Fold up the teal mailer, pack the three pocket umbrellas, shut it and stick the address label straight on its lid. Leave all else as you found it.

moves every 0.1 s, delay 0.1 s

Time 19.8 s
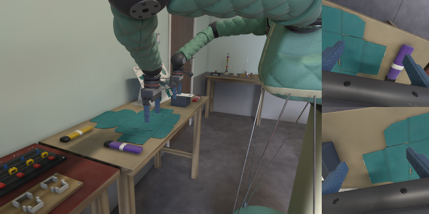C517 R526579557500600500469500405110e601476646 L492576457501600500469500405110e495474339

hold
hold
hold
hold
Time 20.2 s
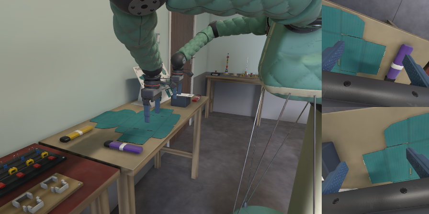C517 R526578557500600500469500405110e601474646 L492576457500600500469500405110e494473340

hold
hold
L502498499
hold
L502498499
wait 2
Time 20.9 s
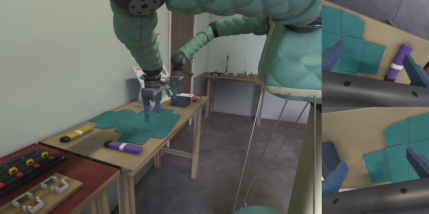C517 R526578557500600500469500405110e601474646 L492576456500600500469500405110e495473340

R501511497500500500460 L502513504500501500460
R500523495500500500460 L504528509500501500460
R499530494500500500460 L504536512500500500460
R498527495500500500460e484515492 L503532510500500501460
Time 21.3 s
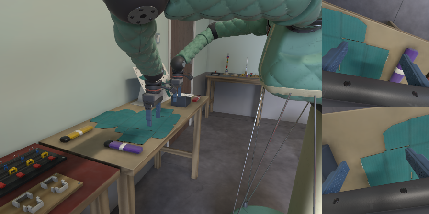C517 R525585556500600500469500405096e599477645 L493584459500600500468500405088e493476343

R500517496500500501460e488508494 L503520506500500501460
R501504498500501501460e493504496 L502506502500500501460
R503498499500500500460 L503498499500500500462
R502497499500500500473
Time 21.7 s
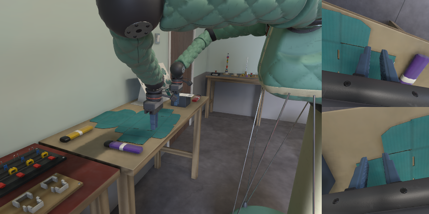C517 R525591555500600500468500405017e596481643 L493591461500600500468499405009e491482347

hold
L500500500
hold
hold
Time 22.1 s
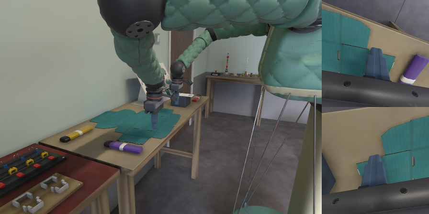C517 R525591555500600500468500405000e596481643 L494591461500600500468500405000e491482347

hold
hold
hold
R501499499
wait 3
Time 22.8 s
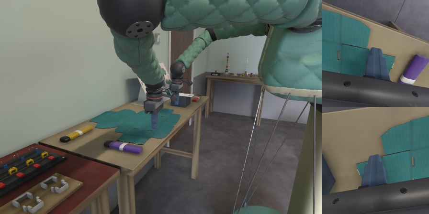C517 R525591554500600500468500405000e596481643 L494591461500600500468500405000e491482347

R501510499 L500511500
R501522499 L500523499
R501530498 L501529499
R500528498e487515492 L500528499e497515510
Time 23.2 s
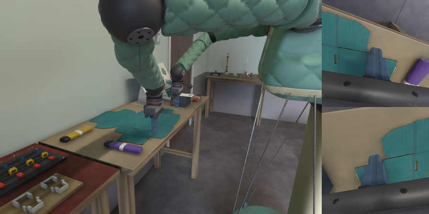C517 R525597554500600500468500405000e595484643 L494597461500600500468500405000e491484348

R500523499 L501523500501500501500e497512511
R500516499 L501517500
R501508499 L502508500
R502505499
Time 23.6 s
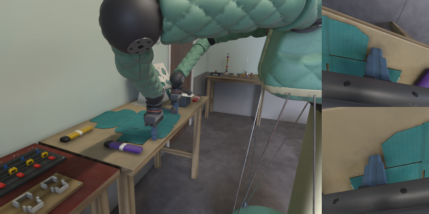C517 R524605554500600500468500405000e592488641 L493605461499600500468500405000e490489351

hold
hold
R502502496 L503503501
R501500494 L504501503
R501500491 L505500505
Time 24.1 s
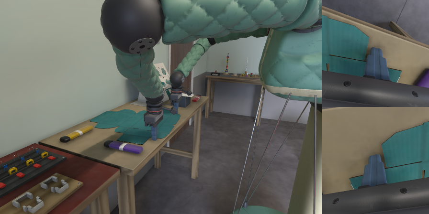C517 R524605554500600500468500405000e592488641 L493605461499600500468500405000e490489351

R500499491 L505500507
R500497493 L504498506
R500494496 L503494504
R500486495 L503487505
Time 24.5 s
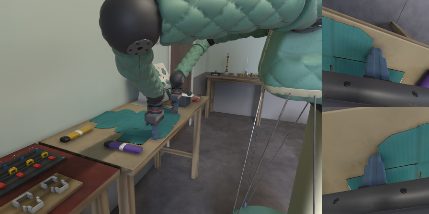C517 R524605552500600500468501405000e590489640 L494605463499600499468499405000e490490352

R499479493 L504479507
R498476489e491490496 L505475510
R497477488e491492496 L505477511
R500487498e500496500 L501488500e499494500
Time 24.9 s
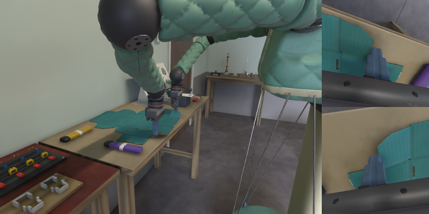C517 R524599550500600501468501405000e590485640 L495599464499600499468499405000e489487352

R505503512e509502504 L496503487
R506518514 L496518486
R503526506 L499526494
R500520497 L502520502
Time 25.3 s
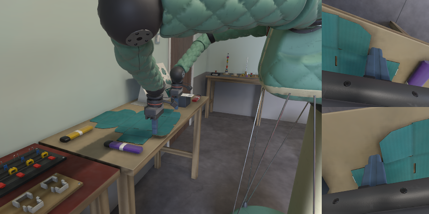C517 R525599553500600500468500405000e593485641 L494599462499600500468500405000e490486350

R497505491 L503506507
R497489490 L504489509
R498480491 L504479509e495491509
R497476487 L506475513
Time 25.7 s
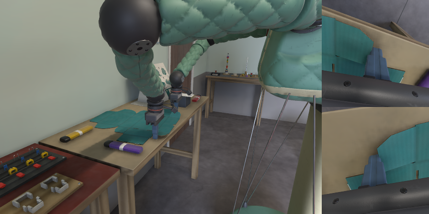C517 R524603551500600500468500405000e590488640 L495603464500600500468500405000e490489352

R496478483e485492493 L507479516
R494481478500500500500e478492489 L508482521
R493486475e476497487 L509486524
R492492474 L510492525
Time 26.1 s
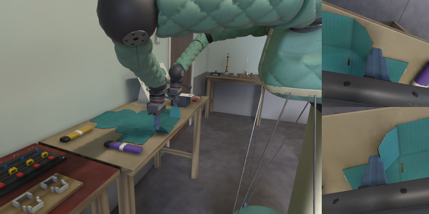C517 R522594545500600500468500405000e586484638 L497594470499600500468500405000e487485356

R493497476 L509497524
R493502475 L510502524
R493506475 L510507524e492508531
R494512477 L509512522e494512529
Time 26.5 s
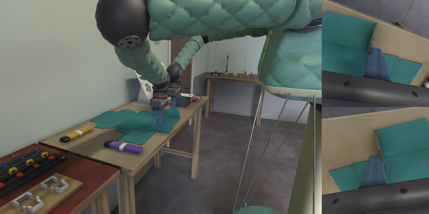C517 R518593534500600500468500405000e577486633 L500593480499600500468500405000e484487366

R495516480 L507516519e496516526
R496519484 L506519514e498518520
R498519490 L504519508e499515515
R500511495 L502511503
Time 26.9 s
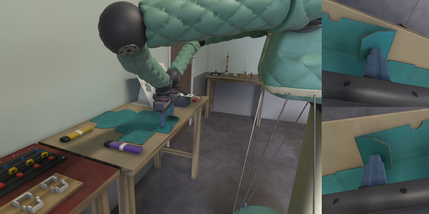C517 R516600526500600500468500405000e570491626 L503600488500600500468500405000e482492376

R501501499 L501501500
R502486503 L500486496
R503474508e506486507 L498474492
R505469513e510480511 L496469486
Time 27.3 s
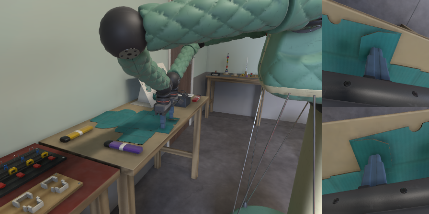C517 R516601526500600500468500405000e569492626 L503601489499600500468500405000e482492377

R504470519 L492470482
R495471528 L479471480
R484472536 L465471481e505480478
R473481540 L455481485e503483486
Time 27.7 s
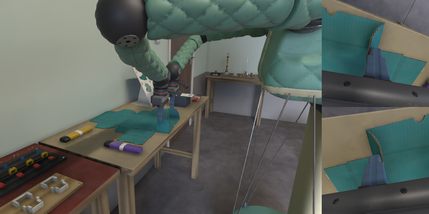C517 R516589534500600500468500405000e576483632 L498589482499600500468500405000e484484367

R467492540e506493504 L449492489e502493491
R463501540e499499500 L446502491e501500499
R461504538e494501496 L446504493
R461509537e491507494 L446509494
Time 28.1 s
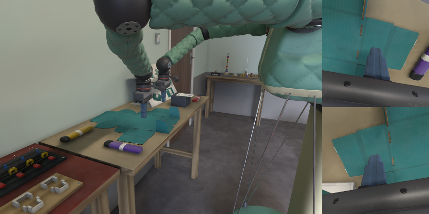C517 R502584550500600500468500405000e581478636 L478584477500600500468500405000e485479361

R461509535e488508492 L448510496
R460516531e483513488 L449516499
R462521526e478517484 L454520502
R477515515 L472515502
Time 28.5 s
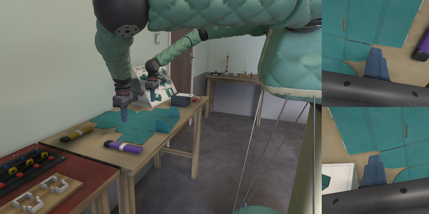C517 R485590565500600500468500405000e578480634 L455590476500600500468500405000e484481364

R492505504
hold
hold
L502498500
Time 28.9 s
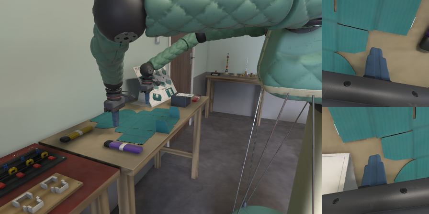C517 R479594569500600500468500405000e575483632 L447594476500600500468500405000e484483367

hold
R499500500 L500500501
R499500500 L500500501
hold
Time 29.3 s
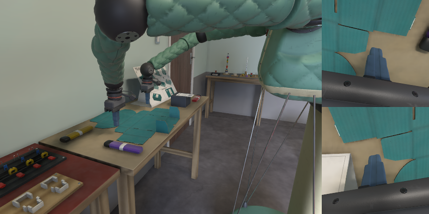C517 R479594569500600500468500405000e575483631 L448594476499600500468500405000e484483367

hold
L501498499
hold
R502508499 L501508500
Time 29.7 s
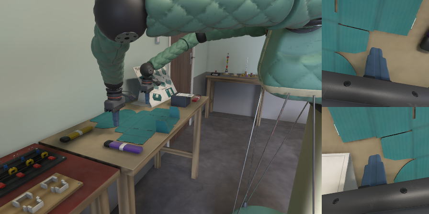C517 R479594569500600500468500405000e575483631 L448594476499600500468500405000e484483367

R502523498 L501523500500500499500
R502530498 L502530500
R501524499 L502524501
R500511498 L501511501
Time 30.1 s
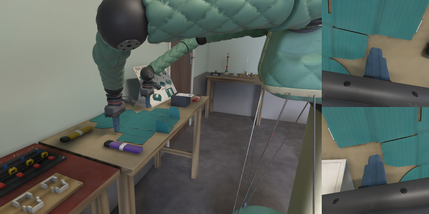C517 R479602569500600500468500405000e574488630 L448602477501600500468500405000e484489369

R501503497 L502503501
R501499495 L502500503
R500499494e491503493 L504500505
R499498494 L503498506
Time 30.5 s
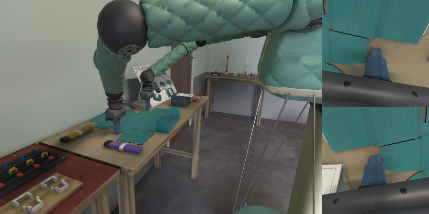C517 R479605568500600500468500405000e573490629 L448605477500600500468500405000e483490370

R499496497 L502496504e497501512
R500490497 L502491504
R500482495 L504482505
R499477491 L505477508
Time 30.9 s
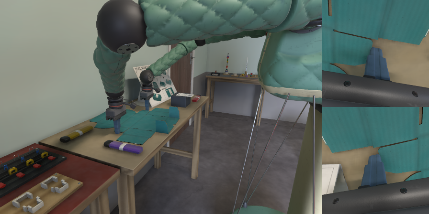C517 R478604567500600501468501405000e572488629 L448604478500600499468500405000e483489372

R497475487 L506475512
R499482493 L504482506
R503495507e500501500 L499495493
R506511515e503509501 L495511485
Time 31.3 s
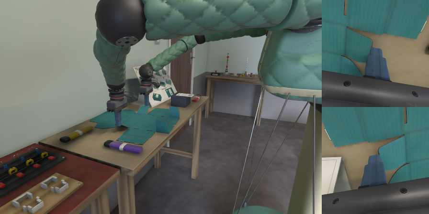C517 R478595564500600501468501405000e572485629 L449595481500600500468500405000e483485371

R504524511e499516497 L497524488
R502525501e491518491 L501525497
R499513494 L503514505
R498496490 L503496509
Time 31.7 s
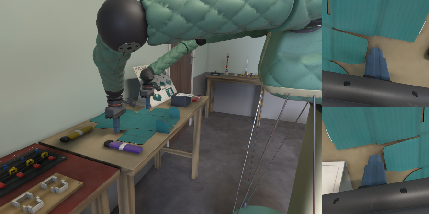C517 R479604568500600500468500405000e573488629 L448604477501600500468500405000e484490370

R499484491 L504483509e496495513
R498477489 L505476510
R496476485 L507476514
R494479480 L508479519
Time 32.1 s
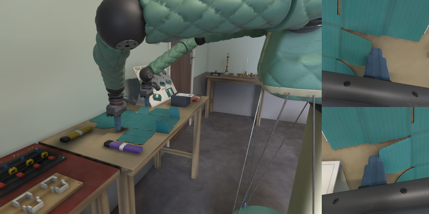C517 R478600565500600500468500405000e572486629 L449600480500600500468500405000e483487372

R493483477 L509483523
R492488474e481500485 L510489526
R492495475e478502482 L509495524
R492499475 L510499524
